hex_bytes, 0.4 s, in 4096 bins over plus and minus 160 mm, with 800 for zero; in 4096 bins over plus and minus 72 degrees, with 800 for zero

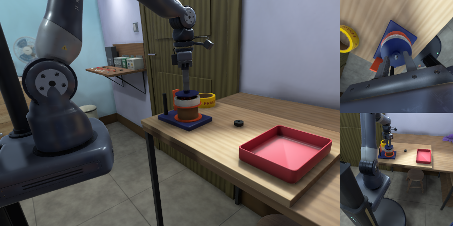R 46 171 751, 0 100 0, -6 0 -100, 38. Base. Camera 1134, -3 34 94, 100 8 0

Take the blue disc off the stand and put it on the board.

7FF7F587F800800800A8B800800800
